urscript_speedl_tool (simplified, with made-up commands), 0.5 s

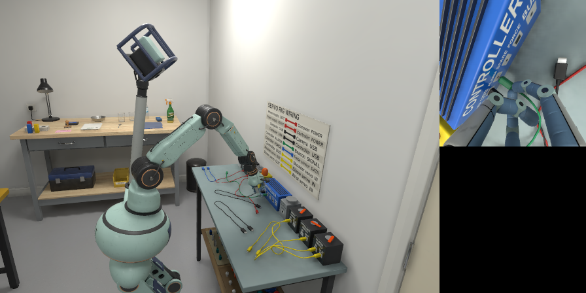R 263 754 1412, 40 91 9, -88 41 -22, 14, tips 0 28 100, 7 4 143, -8 4 143. Base. Camera 795, 1 32 95, 100 -3 0

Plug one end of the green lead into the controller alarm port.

speedl(in_tool([-0.005, -0.006, -0.001, 0.00, 0.00, 0.00]), a=5)
rq_move(228)
set_thumb([0.000, 0.000, 0.004])
set_index([0.000, 0.000, 0.000])
set_middle([0.000, 0.000, 0.000])
set_base([0.000, 0.000, 0.000])
